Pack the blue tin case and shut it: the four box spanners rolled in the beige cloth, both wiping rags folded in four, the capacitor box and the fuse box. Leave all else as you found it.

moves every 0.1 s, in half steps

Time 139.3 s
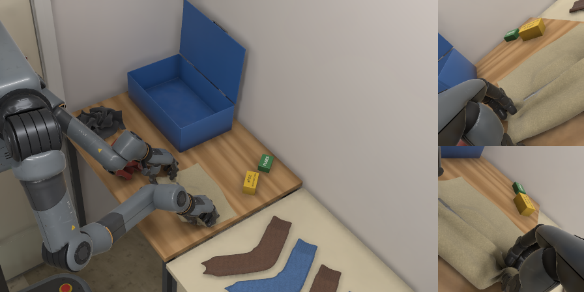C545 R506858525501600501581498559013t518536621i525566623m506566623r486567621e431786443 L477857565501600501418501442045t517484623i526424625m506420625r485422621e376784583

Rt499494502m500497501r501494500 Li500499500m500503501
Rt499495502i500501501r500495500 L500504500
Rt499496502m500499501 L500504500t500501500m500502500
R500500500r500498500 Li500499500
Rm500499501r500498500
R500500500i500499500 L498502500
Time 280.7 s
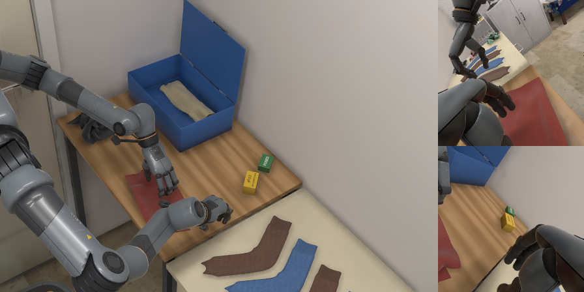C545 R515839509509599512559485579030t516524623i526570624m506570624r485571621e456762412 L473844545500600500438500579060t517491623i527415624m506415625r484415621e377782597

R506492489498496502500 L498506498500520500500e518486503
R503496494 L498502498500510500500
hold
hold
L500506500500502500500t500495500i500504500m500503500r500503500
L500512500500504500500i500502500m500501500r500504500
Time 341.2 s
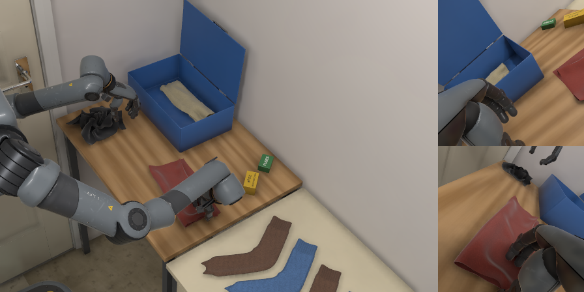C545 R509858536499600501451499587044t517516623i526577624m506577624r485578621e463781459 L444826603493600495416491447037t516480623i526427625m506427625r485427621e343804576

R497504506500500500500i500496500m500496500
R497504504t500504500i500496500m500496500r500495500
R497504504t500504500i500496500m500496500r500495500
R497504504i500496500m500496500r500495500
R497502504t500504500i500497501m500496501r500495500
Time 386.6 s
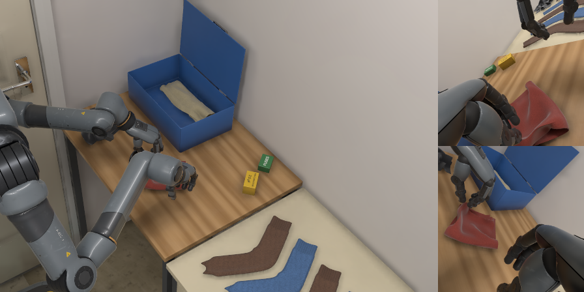C545 R489831531500600500539500592030t517524624i526570625m506571624r485570621e434799435 L466841573506600500400506500005t517464624i524443624m506443624r487443621e349803578

L500504500t500506500i501494500m500494500r499494500
L500506500t500511500i501488500m500488500r499493499
L500508500t500516500i501484500m500488500r499488499
L500510500t500514500i501486500m500487500r499486500
L500512500m500491500
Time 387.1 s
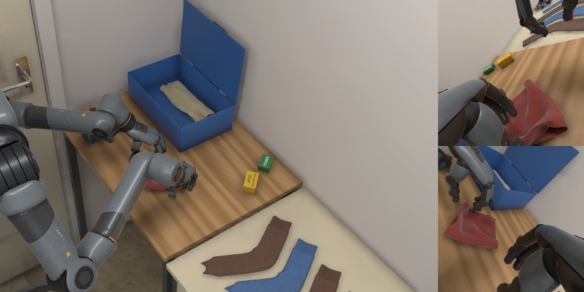C545 R489831531500600500539500592030t517524624i526570625m506571624r485570621e434799435 L466843573506600500400506500036t517480624i526426624m506428624r485429621e349803578

L500510500r499493500
L500510500r500497500
L498510500
L498508500
L500506500
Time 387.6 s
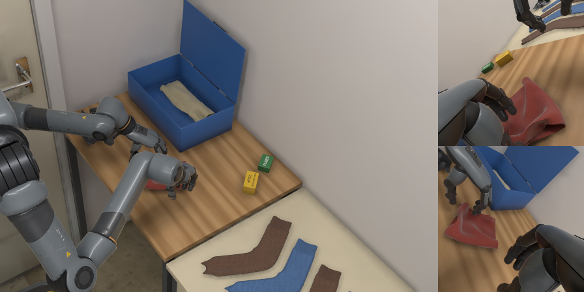C545 R489831531500600500539500592030t517524624i526570625m506571624r485570621e434799435 L466846573506600500400506500042t517482624i526424624m506424624r485424621e349803577

hold
hold
L500500500
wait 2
L500504500
L500510500
L500514500
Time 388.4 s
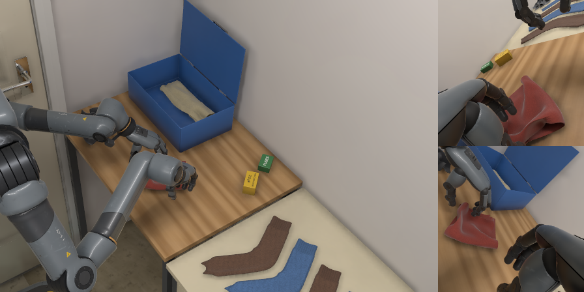C545 R489831531500600500539500592030t517524624i526570625m506571624r485570621e434799435 L466847573506600500400506500042t517482624i526424624m506424624r485424621e349803577

L500518500
L500520500
L500520500
L498520500
L498518500
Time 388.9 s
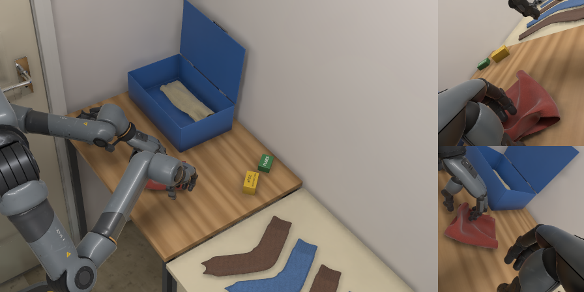C545 R489831531500600500539500592030t517524624i526570625m506571624r485570621e434799435 L466853573506600500400506500042t517482624i526424624m506424624r485424621e349804576

L500518500
L500520500
L500516500
L500510500
L500506500
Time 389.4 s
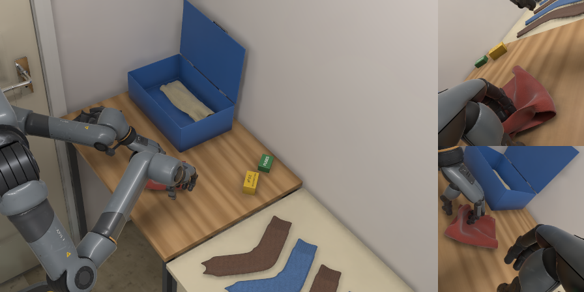C545 R489831531500600500539500592030t517524624i526570625m506571624r485570621e434799435 L466857573506600500400506500042t517483624i526424624m506424624r485424621e349804575

hold
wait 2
L502504500t500494500i500504500m500504500r500505500
L504504501500500498500
L504504501t500494500i500504500m500504500r500505500
L506504501498500498500t500495500i500504500m500504500r500505500
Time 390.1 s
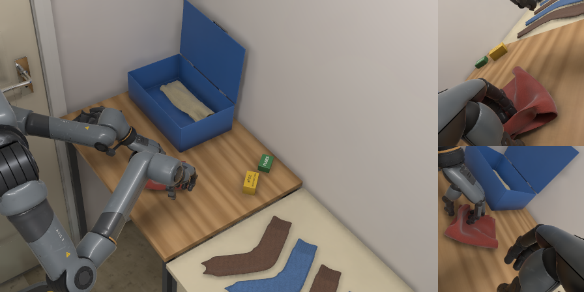C545 R489831531500600500539500592030t517524624i526570625m506571624r485570621e434799435 L467857573507600500400507500035t516479624i526428624m506428624r485429621e350804575

L506504501499500496500t500495500i500504500m500504500r500505500
L506504501i500504500m500504500r500505500
L506506501500500498500t500495500i500504500m500504500r500505500
L506506501501500496500t500494499i500504500m500504500r500505500
L506506501i500504500m500504500r500505500
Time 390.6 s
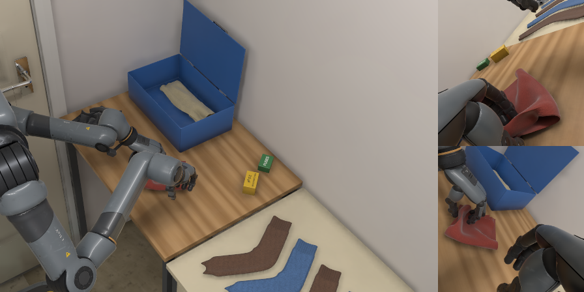C545 R489831531500600500539500592030t517524624i526570625m506571624r485570621e434799435 L468857573510600500400510500025t516476624i525434624m506434624r486437621e350804575

L506506501501498496500t501494499i500504500m500504500r500505500
L506506501t501495500i500504500m500504500r500505500
L506506499498500498500i500504500m500504500r500505500
L506506499499500496500t500496500i500504500m500504500r500505500
L506506501t500495500i500504500m500504500r500505500
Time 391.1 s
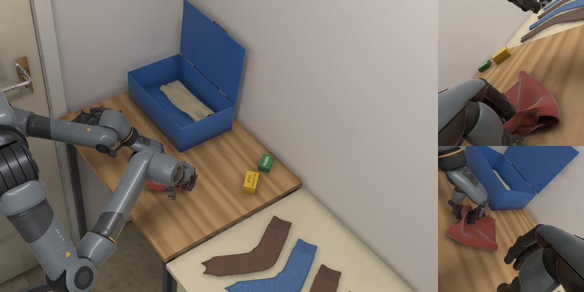C545 R489831531500600500539500592030t517524624i526570625m506571624r485570621e434799435 L470857572512599500401512500015t516472624i525440625m506440624r487444621e351804574

L506506501500500498500t500495500i500505500m500504500r500505500
L508506501501500496500t500494500i500505500m500505500r500505500
Lt501494500i500505500m500505500r500505500
Lt501493500i500505500m500505500r500505500
Lt501493500i499505500m500505500
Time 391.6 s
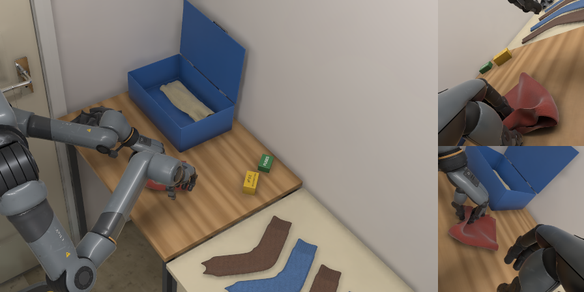C545 R489831531500600500539500592030t517524624i526570625m506571624r485570621e434799435 L471857572514599500401514500004t516467625i524446625m506447625r487451621e351804573

Lt500492499i499506499m500505500
Lt500490499m500506500
Lt501488497i499506498m500503499
L500504502500500498500t503477492i499513495m500506496
L500498502501500496500t504466486i498520492m500509495
L500488502499500494500t505465485i498521491m500510495
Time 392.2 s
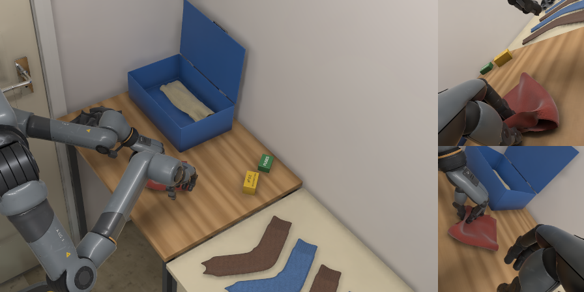C545 R489831531500600500539500592030t517524624i526570625m506571624r485570621e434799435 L471856573516599500401516500000t516465625i524449625m506449625r487452621e350804573

L498480502499500492500m500510495
L498476500500500490500
L502476500500498488500
L504478501500498486500
L504480499500498486500
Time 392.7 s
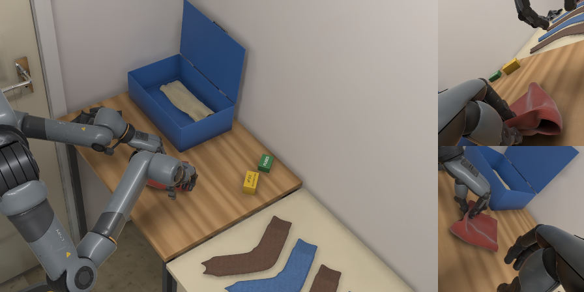C545 R489831531500600500539500592030t517524624i526570625m506571624r485570621e434799435 L471850573526597500403526499000t516465625i524450625m506449625r487452621e346805572

L504478499500496486500
L504478501500496486500
L504482501500498488500
L502488500502498490500
L502492500
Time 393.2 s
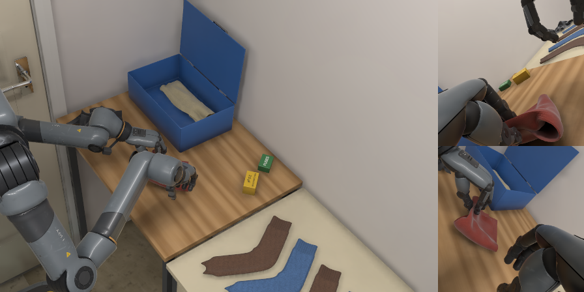C545 R489831531500600500539500592030t517524624i526570625m506571624r485570621e434799435 L473845573537593502407537497000t516465625i524450625m506449625r487452621e344806568

hold
hold
hold
L500486500500496500500
L502470500500494500500
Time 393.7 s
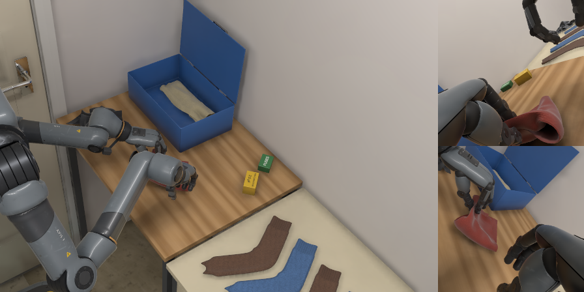C545 R489831531500600500539500592030t517524624i526570625m506571624r485570621e434799435 L473843573537593502407538496000t516465625i524450625m506449625r487452621e344807567

L504454501500490500500
L506444501500488500500
L506440501500486500500
L505438505500486500500e513500504
L503440509500486500500e511496520
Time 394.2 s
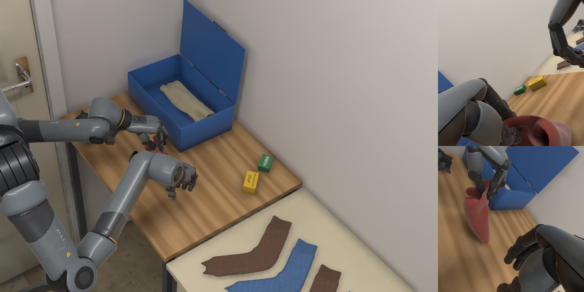C545 R489831531500600500539500592030t517524624i526570625m506571624r485570621e434799435 L475828573537593506409538485000t516465625i524450625m506449625r487452621e346807564

L497446516500484500500e510498510
L492454521500478500500e508498503
L488462524500474500500e505498505
L485468530500474500500e505500497
L482472533500474500500e506502491
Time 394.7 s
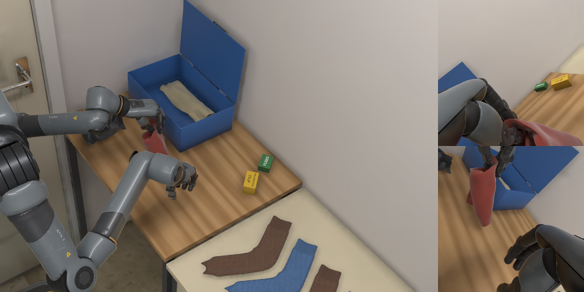C545 R489831531500600500539500592030t517524624i526570625m506571624r485570621e434799435 L472816580535593513414538466000t516465625i524450625m506449625r487452621e348807566

L482472535500472502500e506500501
L482472535502472502500e506496513
L482470535502474500500e509498508
L480472535500474500500e510500500
L480472535500472500500e513498508
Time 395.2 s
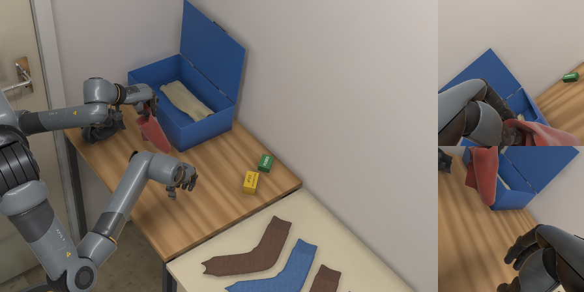C545 R489831531500600500539500592030t517524624i526570625m506571624r485570621e434799435 L467808590530593522425537445000t516465625i524450625m506449625r487452621e350807566

L482472535502472500500e515492521
L484470536502474500500e518494515
L484472536500474500500e520496503
L485478528500478502500
L488484520500484502500
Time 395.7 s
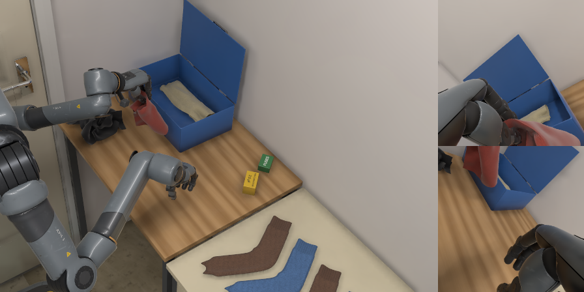C545 R490831531500600500539500592030t517524624i526570625m506571624r485570621e434799435 L462801600524593528440537429000t515465625i524450625m506449625r487452621e354805569

L494490511
L497496504
L498500500502498500500
L500500500
L500500500500500500500
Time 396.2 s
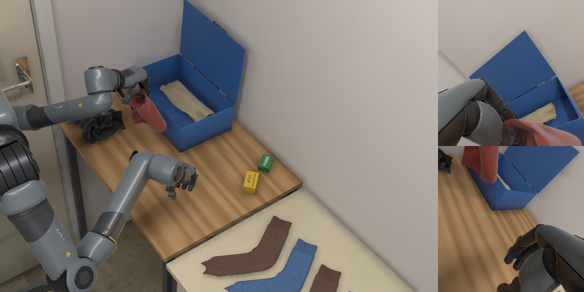C545 R489831531500600500539500592030t517524624i526570625m506571624r485570621e434799435 L461800601523593530443538427000t515465625i524450625m506449625r487452621e355805569

hold
L500500500
hold
hold
hold
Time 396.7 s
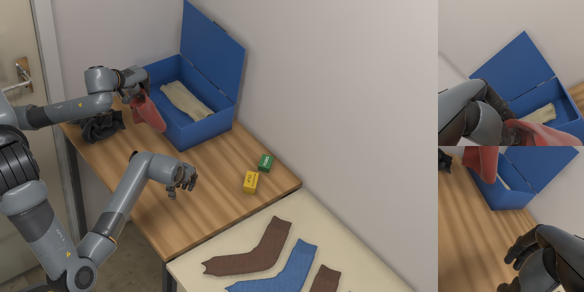C545 R489831531500600500539500592030t517524624i526570625m506571624r485570621e434799435 L461800601523593530443537427000t515465625i524450625m506449625r487452621e355805569

hold
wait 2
B505500500
B517500500
B533500500
L509506506 B545500500
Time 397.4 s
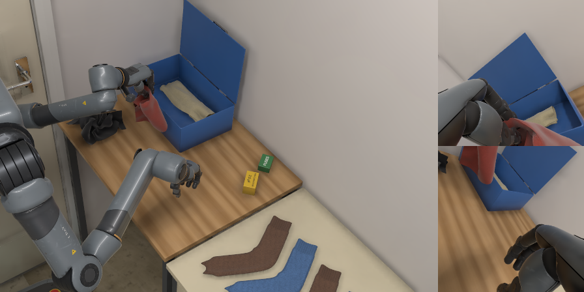C545 R494830534501600501539499592030t517524624i526570625m506571624r485570621e440799439 L466799604524592530443538427000t515465625i524450625m506449625r487452621e361805573

B551500500
B549500500
B540500500
B526500500
B511500500
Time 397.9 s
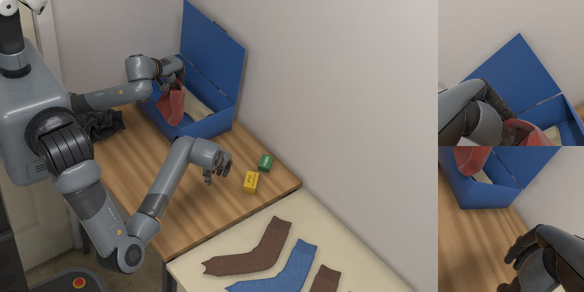C545 R516832548500600500539500592030t517524624i526570625m506571624r485570621e459799451 L488801618522593529443537427000t515465625i524450625m506449625r487452621e381805585

hold
hold
hold
hold
hold
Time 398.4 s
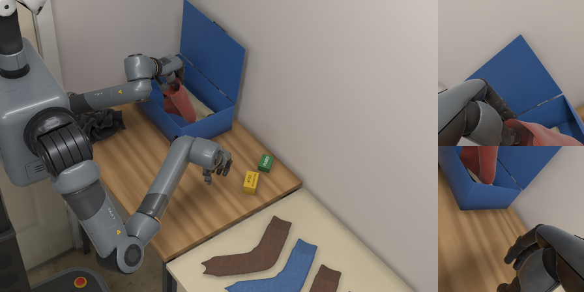C545 R515831547500600500539500592030t517524624i526570625m506571624r485570621e460799451 L487800618523593530443537427000t515465625i524450625m506449625r487452621e381805585

hold
hold
hold
hold
hold
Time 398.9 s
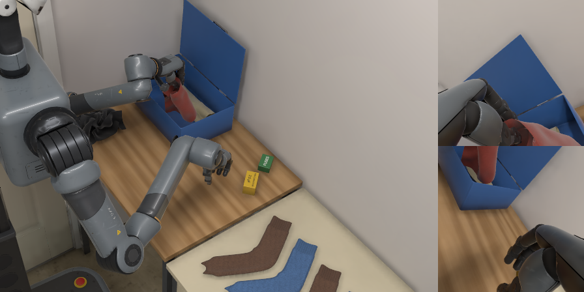C545 R515831547500600500539500592030t517524624i526570625m506571624r485570621e460799451 L487800618523593530443537427000t515465625i524450625m506449625r487452621e381805585

hold
hold
hold
hold
hold
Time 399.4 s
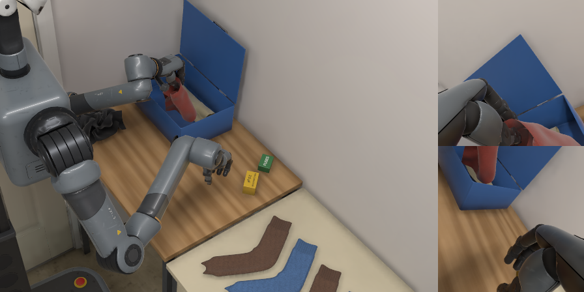C545 R515831547500600500539500592030t517524624i526570625m506571624r485570621e460799451 L487800618523593530443537427000t515465625i524450625m506449625r487452621e381805585

hold
hold
hold
hold
L499500508498494500500e503498507
L497502518498486500500e508494514
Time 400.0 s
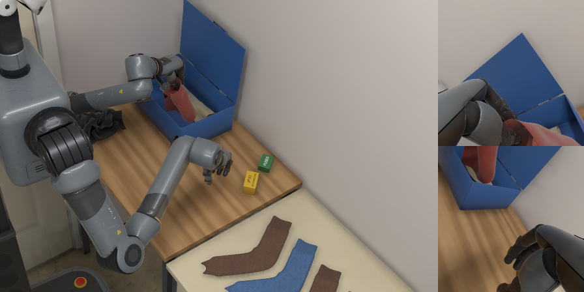C545 R515831547500600500539500592030t517524624i526570625m506571624r485570621e460799451 L487800619522593530446537425000t515465625i524450625m506449625r487452621e381805586

L497502528496480497500e511492520
L496504534496474497500e516494513
L494504535496472497500e521496506
L494504533496472497500e520492512
L496502536496472497500e520488522
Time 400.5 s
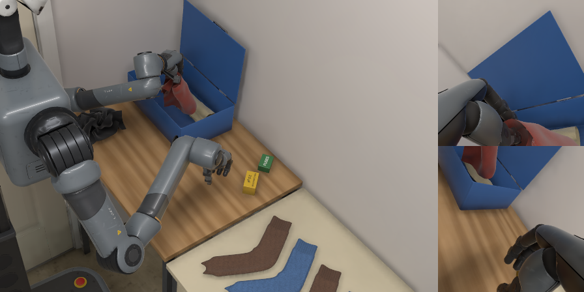C545 R515831547500600500539500592030t517524624i526570625m506571624r485570621e460799451 L485801628517593531467535413000t515465625i524450625m506449625r487452622e386803590

L495502538494472497500e522488516
L493502537494472497500
L494504535496474499500
L494506535496474499500
L492508533496472497500e520490512
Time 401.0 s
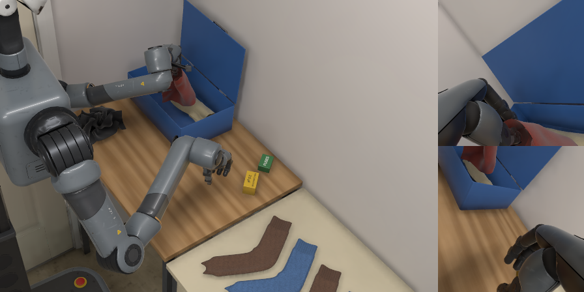C545 R515831547500600500539500592030t517524624i526570625m506571624r485570621e460799451 L484802638511595530491531405000t515465625i524450625m506449625r487452622e392801591

L484514532497472495500e510492514
L480520533499472496500e501494514
L476524530499472496500e501496508
L474526530499472496500
L475528528499474496500
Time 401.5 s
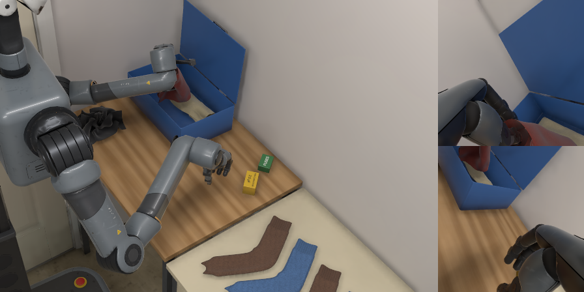C545 R515831547500600500539500592030t517524624i526570625m506571624r485570621e460799451 L478809647507595531518529406000t515465625i524450625m506449625r487452622e394799594

L475528528499474496500
L475528528499472496500
L474526530499472496500
L474526532499474496500
L472526532498476498500
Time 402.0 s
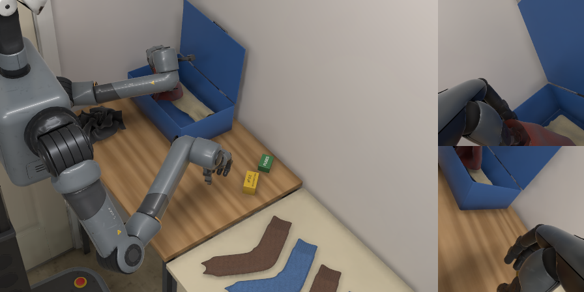C545 R515831547500600500539500592030t517524624i526570625m506571624r485570621e460799451 L471816655504595531540527412000t515465625i524450625m506449625r487452622e395799593

L467526537498478500500
L462524540498482502500
L462524542497486504500
L462524542497486504500
L467518535499488504500
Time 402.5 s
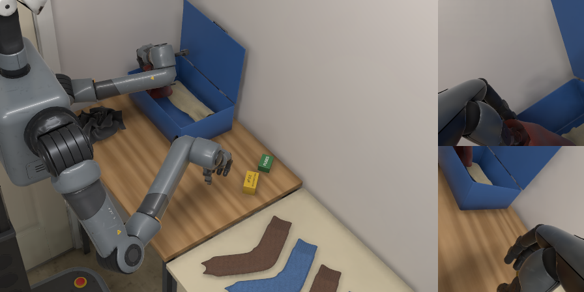C545 R515831547500600500539500592030t517524624i526570625m506571624r485570621e460799451 L461823666497596529554525420000t515465625i524450625m506449625r487452622e395798595

L475514524499490504500
L488508512
hold
hold
hold
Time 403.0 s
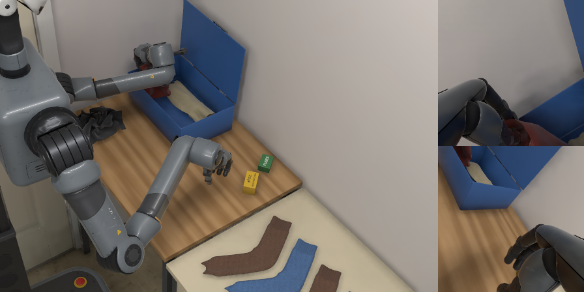C545 R515831547500600500539500592030t517524624i526570625m506571624r485570621e460799451 L458825669495596528557526422000t515465625i524450625m506449625r487452622e395798596

hold
hold
hold
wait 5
L500506500
L498514500502500502500
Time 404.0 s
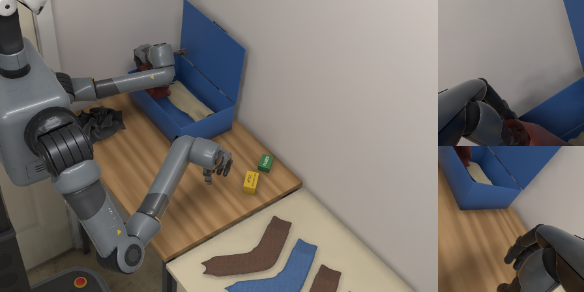C545 R515831547500600500539500592030t517524624i526570625m506571624r485570621e460799451 L458826669494596528557526422000t515465625i524450625m506449625r487452622e395798596

L498522498503498507500
L501526496503498507500
L506524491503500507500
L511522484503500507500
L516516480503498507500
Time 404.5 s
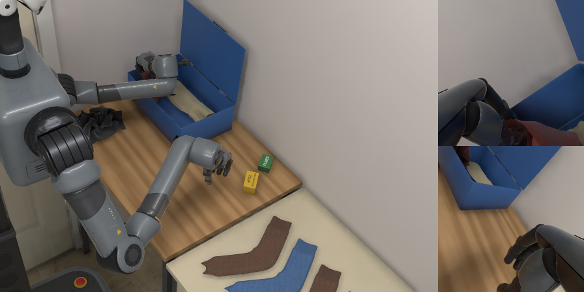C545 R515831547500600500539500592030t517524624i526570625m506571624r485570621e460799451 L459832667488594531556532424000t515465625i524450625m506449625r487452622e397798595

L518510477505498507500
L518506477505500505500
L516506476503500505500
L516506476503500505500
L519508475503498507500
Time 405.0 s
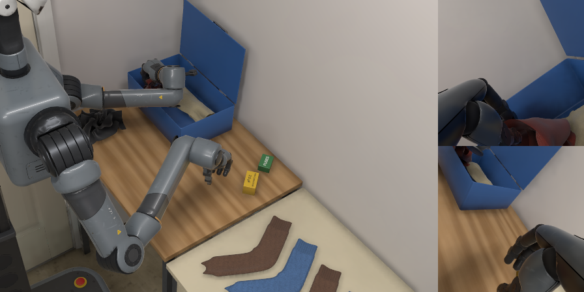C545 R515831547500600500539500592030t517524624i526570625m506571624r485570621e460799451 L464834660483592535554538425000t515465625i524450625m506449625r487452622e401797592

L518510477503498507500
L518510477503500505500
L516512476504500503500
L514514478504500503500
L514516478501500504500
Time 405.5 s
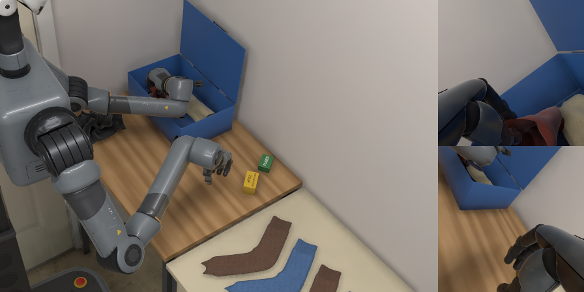C545 R515831547500600500539500592030t517524624i526570625m506571624r485570621e460799451 L468837654479590538553543427000t515465625i524450625m506449625r487452622e407795589

L514516478501500504500
L514516478504498503500
L516514478504498503500
L513512482502500502500
L508510487
